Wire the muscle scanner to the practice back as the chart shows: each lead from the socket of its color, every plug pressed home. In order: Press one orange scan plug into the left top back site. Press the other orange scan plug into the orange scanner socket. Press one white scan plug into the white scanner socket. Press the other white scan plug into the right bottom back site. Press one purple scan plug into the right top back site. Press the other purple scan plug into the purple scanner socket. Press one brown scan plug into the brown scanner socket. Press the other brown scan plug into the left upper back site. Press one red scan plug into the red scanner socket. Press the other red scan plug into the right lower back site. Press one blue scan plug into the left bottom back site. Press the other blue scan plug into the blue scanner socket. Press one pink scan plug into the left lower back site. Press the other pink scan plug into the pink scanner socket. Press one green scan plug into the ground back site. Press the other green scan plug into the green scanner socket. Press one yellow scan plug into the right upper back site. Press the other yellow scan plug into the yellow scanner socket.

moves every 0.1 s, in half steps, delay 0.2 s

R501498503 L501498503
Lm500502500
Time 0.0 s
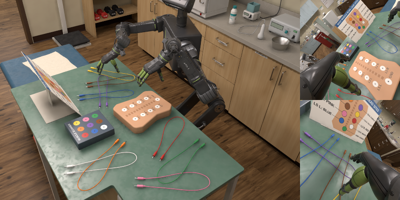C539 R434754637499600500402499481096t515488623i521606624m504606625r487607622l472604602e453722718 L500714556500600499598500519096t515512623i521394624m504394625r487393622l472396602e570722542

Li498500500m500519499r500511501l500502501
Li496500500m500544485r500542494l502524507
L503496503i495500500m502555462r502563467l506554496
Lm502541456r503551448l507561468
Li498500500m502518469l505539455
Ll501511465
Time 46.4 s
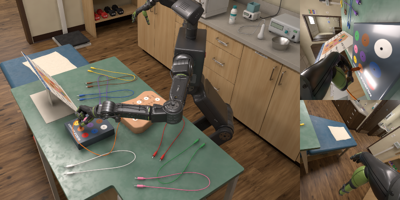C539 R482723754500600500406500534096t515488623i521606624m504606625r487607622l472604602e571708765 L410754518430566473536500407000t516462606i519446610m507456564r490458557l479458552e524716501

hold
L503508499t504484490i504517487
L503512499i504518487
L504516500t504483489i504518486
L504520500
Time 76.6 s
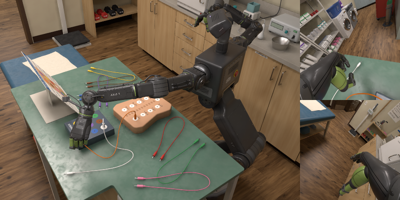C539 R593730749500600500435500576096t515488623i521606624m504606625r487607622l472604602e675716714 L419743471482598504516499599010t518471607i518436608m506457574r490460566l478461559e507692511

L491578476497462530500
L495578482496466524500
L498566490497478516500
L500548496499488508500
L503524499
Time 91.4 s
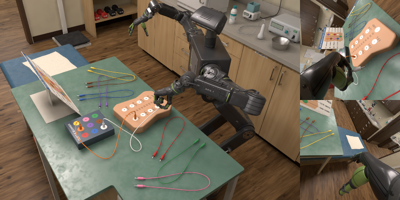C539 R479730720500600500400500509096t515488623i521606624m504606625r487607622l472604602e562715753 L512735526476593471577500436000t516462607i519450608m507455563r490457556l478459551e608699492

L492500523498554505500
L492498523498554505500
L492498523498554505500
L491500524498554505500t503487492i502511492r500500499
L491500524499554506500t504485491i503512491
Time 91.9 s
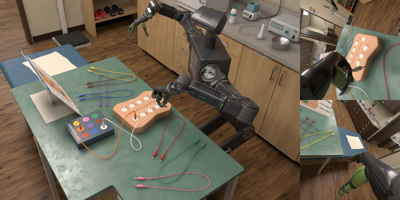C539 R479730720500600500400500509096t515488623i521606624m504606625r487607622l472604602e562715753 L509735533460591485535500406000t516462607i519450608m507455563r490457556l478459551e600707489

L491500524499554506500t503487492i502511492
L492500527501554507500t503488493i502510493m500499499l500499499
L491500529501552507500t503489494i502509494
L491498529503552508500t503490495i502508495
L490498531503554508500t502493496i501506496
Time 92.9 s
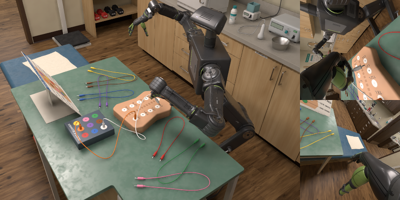C539 R479730720500600500400500509096t515488623i521606624m504606625r487607622l472604602e562715753 L504734551457583535437500422000t516462607i519450608m507455562r490457556l478458550e566724487

L487500547512550508500t502492496e423522535
L486502551515550507500i501506496e424522540
L482504558518550508500e420528551
L478506571523546508500e420532560
L475510583526542505500e424530566
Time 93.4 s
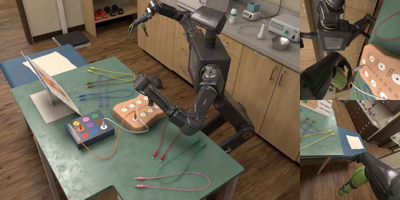C539 R479730720500600500400500509096t515488623i521606624m504606625r487607622l472604602e562715753 L501735564474575562408500462000t516462607i519450608m507455562r490457556l478458550e544732496

L477528580527534503500
L481544566523522504500
L490550537514510502500
L499546511506502501500
L503526499
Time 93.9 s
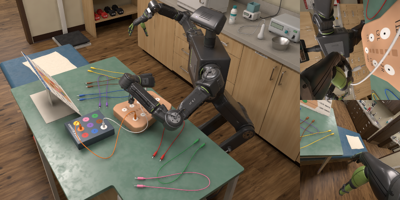C539 R479731720500600500400500509096t515488623i521606624m504606625r487607622l472604602e562716753 L495741585497557582400500497000t516462607i519450608m507455562r490457556l478458550e527742513

hold
L501500498
hold
L503496499
L503482499502494501500
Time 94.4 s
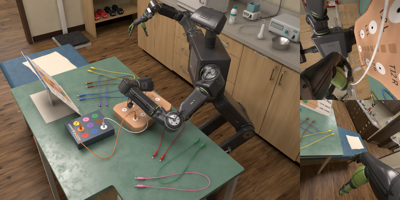C539 R479730720500600500400500509096t515488623i521606624m504606625r487607622l472604602e562716753 L494747587498555584400500498000t516462607i519450608m507455562r490457556l478458550e528746514

L501470498502484501500
L501472498500468500500e528488467
L500484500502452501500e548492454
L497494501502446501500t503491495i502508494e559500452
L496502500503446499500t503490494i502509493
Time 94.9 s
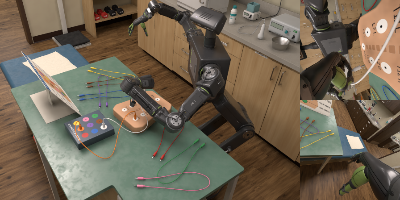C539 R479730720500600500400500509096t515488623i521606624m504606625r487607622l472604602e562716753 L494743587487555583401499485000t516462607i519450608m507455562r490457556l478458550e530745510

L497506501503450499500t503488494i502510493
L500510500502456501500t503487493i502511492
L503516499502468501500t503486492i502512491
L503520499502482501500t503485491i502513490
L501514498t503489494i502510493
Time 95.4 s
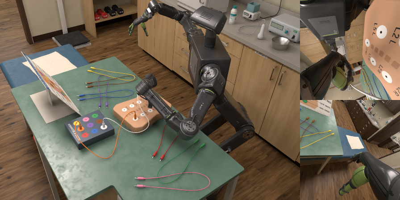C539 R479730720500600500400500509096t515488623i521606624m504606625r487607622l472604602e563715753 L491744588450554568420500441000t516461607i520450608m507455562r490457556l478458550e546744499

L501506498t502493496i501507495
hold
hold
hold
hold
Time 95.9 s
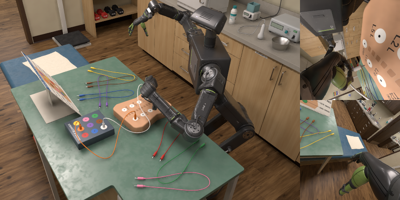C539 R479730720500600500400500509096t515488623i521606624m504606625r487607622l472604602e562715753 L491747587444553564425500434000t516462607i519450608m507455562r490457556l478458550e550745497

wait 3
L505500494506498505500
L507504490514498508500e535506485
L507508490517498510500e537506486
L506508492516498509500e533508491
L504508495509498504500e521510497
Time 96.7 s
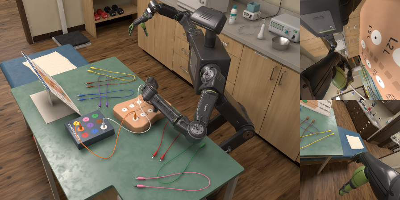C539 R479730720500600500400500509096t515488623i521606624m504606625r487607622l472604602e562715753 L492747586442546567425501434000t516462607i519450608m507455562r490457556l478458550e553746496

L501508503
L499508506
L500506504
L502506501
L503506497
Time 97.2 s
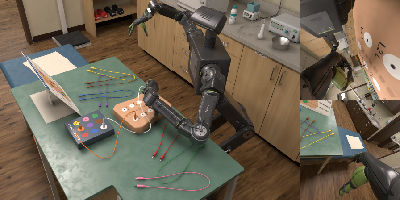C539 R479730720500600500400500509096t515488623i521606624m504606625r487607622l472604602e562715753 L492750587440541569426503433000t516462607i519450608m507455562r490457556l478458550e558748495

L504502491
L507500485t503492496
L508502482500500500500t503490495i502509494
L508504482t503489494i502510493
L508504482t503488493i502511492
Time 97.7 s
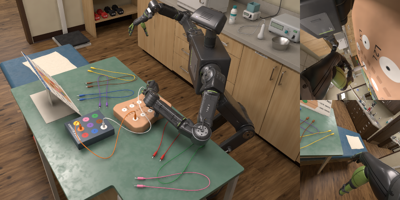C539 R479730720500600500400500509096t515488623i521606624m504606625r487607622l472604602e562715753 L493750585440540569426503433000t516462607i519450608m507455562r490457556l478458550e559748495

L507504484499500497500t504486492i503512491
L502502490490500493500t504485491i503513490
L500502496480502486500
L500502500477502483500t504487492i503512491
L500502500478500481500t503489493i502510492
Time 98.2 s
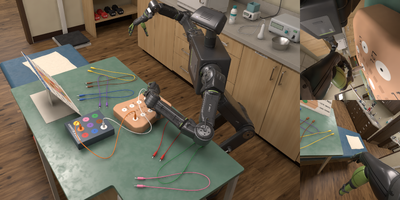C539 R479730720500600500400500509096t515488623i521606624m504606625r487607622l472604602e562715753 L494751582441546566426502433000t516461607i519450608m507455562r490457556l478458550e561746493

L500504500478500481500t503487492i502512491
L500504500477502483500t504486492i503513491
L501506498485502489500t503485491i502513490
Lt503488493i502511492m500500501l501501501
Lt503491495i502508495m500501502r500500501
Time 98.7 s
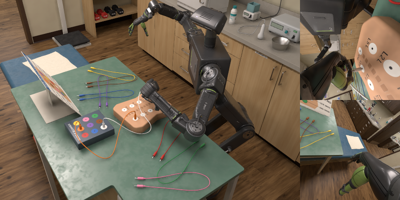C539 R479730720500600500400500509096t515488623i521606624m504606625r487607622l472604602e562715753 L494752582451567555425499434000t516461607i520450608m507455562r490457556l478458550e551742496

Lt502495497i501505497m500501503r500501503l501501502
Lm500501504r500501504l501501503
L501508498m500501505r500501504l501501504
L503514499r500501503
L503518499m500500503r500501502l500501502
L501520498r500501502
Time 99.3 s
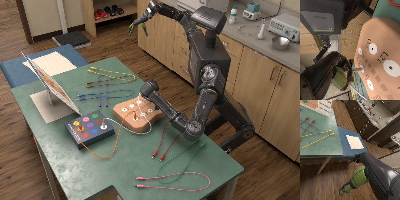C539 R479730720500600500400500509096t515488623i521606624m504606625r487607622l472604602e562715753 L494752582451568555425500434000t516462607i520450608m507456567r490458560l479460554e550742496

L499520497l500500501
Lm500500501
hold
hold
L501504498t503496498i500503498l500500501
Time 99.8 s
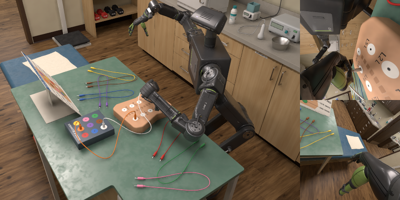C539 R479730720500600500400500509096t515488623i521606624m504606625r487607622l472604602e562715753 L494753582451568555425499434000t515462606i520450607m507456570r490459562l479460556e550743496

L503496499t502501500i499496500m500500502r500500502
L503496499t502507501i499488500m500500503l500500502
Lt502509500i498485500r500500502
Lt501509500m500500502r500500502
Lt500505500l500500501
Lt500502500
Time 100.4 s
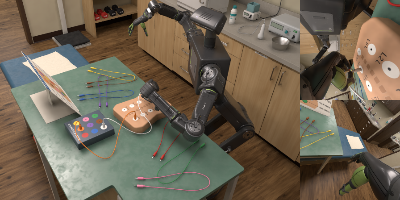C539 R479730720500600500400500509096t515488623i521606624m504606625r487607622l472604602e562715753 L495753582451568555425500434005t517467607i519439607m507456573r490459564l478460558e550743496

L501498498
L502496496l501501501
L509482489
L518468480e516476485
L524456476e519470482
L525452474
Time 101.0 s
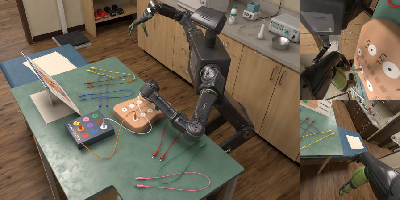C539 R479730720500600500400500509096t515488623i521606624m504606625r487607622l472604602e562715753 L495751581451568555425500434012t518472606i518434607m507456574r490459566l479461560e551742496

L515468482
hold
hold
hold
hold
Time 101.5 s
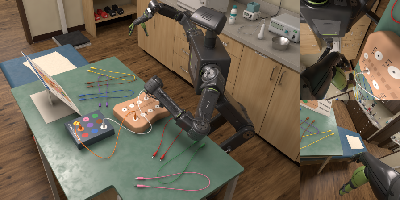C539 R479730720500600500400500509096t515488623i521606624m504606625r487607622l472604602e562716753 L500743576451568555425500434012t518472606i518434607m507456574r490459566l479461560e555737492

hold
R503494499 L503494499
R503480499e500482500 L503482499e501480498
R501462498e500464500 L503464499e500464500
R500452500e498456499 L501452498e500456500
R500450500e496458500 L501450498e497458501
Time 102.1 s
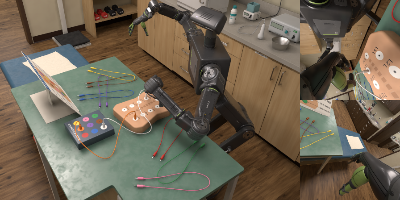C539 R479729720500600500400500509096t515488623i521606624m504606625r487607622l472604602e562714753 L500741576451568555425500434012t518472606i518434607m507456574r490459566l479461560e554735492

R503450499e496460500 L501452498e497458501
R503460499e502460501 L502462501e500460500
R503478499e508464501 L502478501e505466498
L503492499e505484498
hold
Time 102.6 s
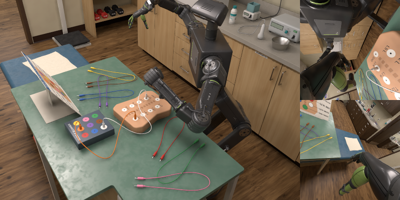C539 R479716720500600500400500509096t515488623i521606624m504606625r487607622l472604602e561703753 L499729576451568555425500434012t518472606i518434607m507456574r490459566l479461560e554723493

hold
hold
hold
Rm500499500
Ri498500500m500485500r500492501l500499501
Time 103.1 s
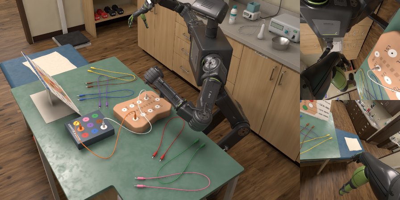C539 R479715720500600500400500509096t515488623i521606624m504606625r487607622l472604602e562701753 L499728576451568555425500434012t518472606i518434607m507456574r490459566l479461560e555721492

Ri496500500m500453485r500462496l502480507
Ri495500500m501445465r502437471l505448498
Rm502458453r502446450l507438471
Ri498500500m502482464r502474451l505459452
Rr501495473l502486464
Rl500499485
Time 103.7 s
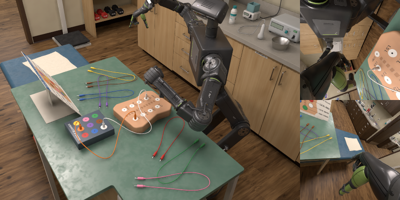C539 R479715720500600500400500509074t515488623i516605624m505549592r489544594l477552600e562701753 L499728576451568555425500434012t518472606i518434607m507456574r490459566l479461560e555721492

Rr501500498l501500498
R498502486t500511501i500489501r500501498l501501496
R491510461
R483520431497498501500t500513501i500487500
R476528408496496500500t500510497i499487489l500500499
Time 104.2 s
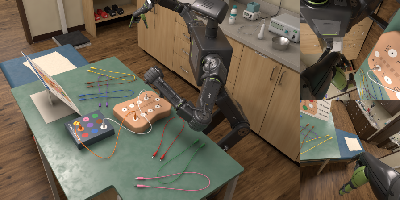C539 R479716719500600500400500509068t515490624i515603625m506543575r490540567l479538563e562701753 L499728576451568555425500434012t518472606i518434607m507456574r490459566l479461560e555721492

R473532395494496499500t500512490i500486484
R472534393493496501500t501513483i501489484
R472534393493496501500i502490492e422514469
R474534394493496501500t501510491i502490498e418516458
R474532394493496501500t501510497i501495500e420524455
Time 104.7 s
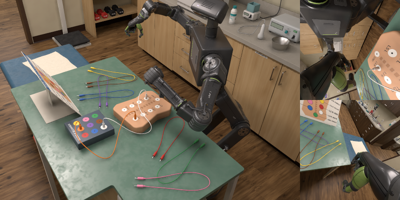C539 R471724694500600495400500506034t516512615i516579610m506543575r490541566l479539560e544705748 L499728576451568555425500434012t518472606i518434607m507456574r490459566l479461560e555721492

R474534394491494500500t501510499i500495500e423524447
R472532393490494502500t500500499i500498499m500500499
R472532393490494502500t500504498i501492497m500500497r500500498l500500498
R471534395491494500500t499499500i500498500m500501500r500499500l500500499
R473534395489494499500t500502500m500500501r500500501
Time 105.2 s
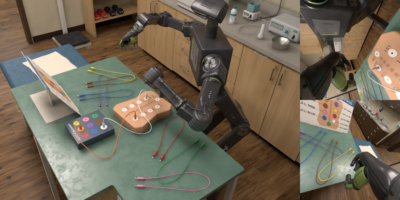C539 R463734664500599488400500501016t517525607i517569608m506543574r490541566l479539560e522711735 L499728576451568555425500434012t518472606i518434607m507456574r490459566l479461560e555721492

R474534394489494499500i500499501r500500501
R474534394490496502500t501508498i501492497m500500498r500501498l501500499e453520426
R473534395490496502500t500502499i500498499m500500499r500500499l500500501e459522422
R470532396490494502500t500500501i499503501m500500501r500500501e465526418
R471534395491494500500i499506502m500500502l500500501e469524413
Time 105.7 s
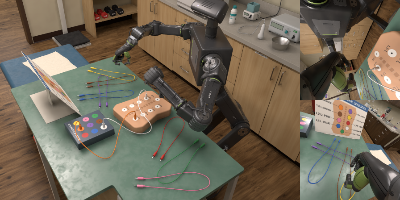C539 R455744634502598479400501495012t517527606i518563607m506543574r490540565l479539559e506718714 L499728576451568555425500434012t518472606i518434607m507456574r490459566l479461560e555721492

R473536395491496500500e474522411
R472536397491496500500e481520412
R470536396493496501500e485514407
R473536404493498501500
R476540417495498502500
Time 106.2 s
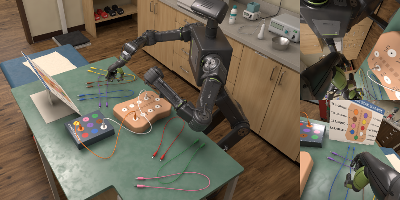C539 R447754604504596472401501490013t517527607i517567608m506543574r490540566l478539560e498724690 L499728576451568555425500434012t518472606i518434607m507456574r490459566l479461560e555721492

R483544440
R492544470497500503500
R496532494
R498514504
hold
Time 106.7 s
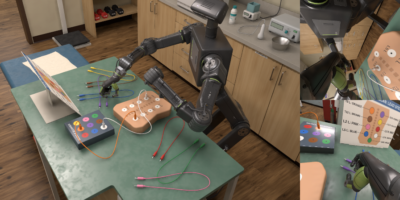C539 R441766583504595468401500488013t517527607i517567608m506543574r490540566l478539560e498729671 L499728576451568555425500434012t518472606i518434607m507456574r490459566l479461560e555721492

R501498503500500500500
hold
hold
hold
R503496503
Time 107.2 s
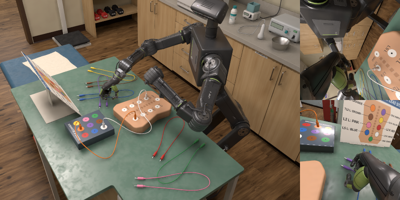C539 R441768583504595468401500488013t517527607i517567608m506543574r490540566l478539560e498730671 L499728576451568555425500434012t518472606i518434607m507456574r490459566l479461560e555721492

R505494504
hold
hold
hold
R491508509
R482518516500502500500
